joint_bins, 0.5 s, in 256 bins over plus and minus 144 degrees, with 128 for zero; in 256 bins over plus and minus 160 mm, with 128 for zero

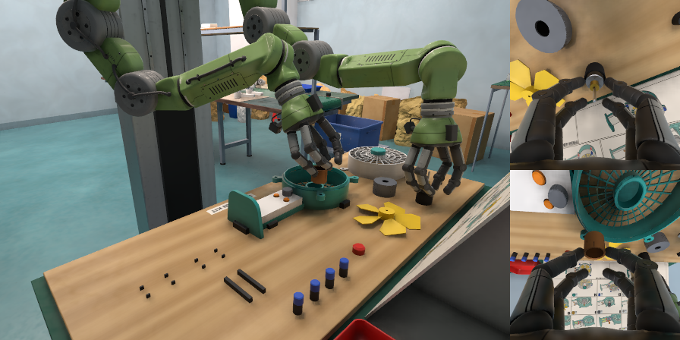R joints -40 -18 41 88 132 97 92, 486 41 117, 57 7 -82, -11 99 0, 28, tips 18 -22 146, 18 22 146, -18 19 145, -18 -19 146. L joints 5 21 28 48 152 106 22, 636 225 58, 16 -9 -98, 49 87 0, 28, tips 19 21 147, 18 -23 147, -18 -20 146, -18 20 147. Torso joints 764. Base. Camera 853 -475 351, -70 61 -37, 67 75 -2

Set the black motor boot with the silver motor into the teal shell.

144 135 126 123 135 124 121 26 128 127 128 128 129 128 128 128 128 128 126 128 128 128 127 128 128 127 128 87 128 133 128 128 124 128 128 122 129 128 134 128 128 128 128 128
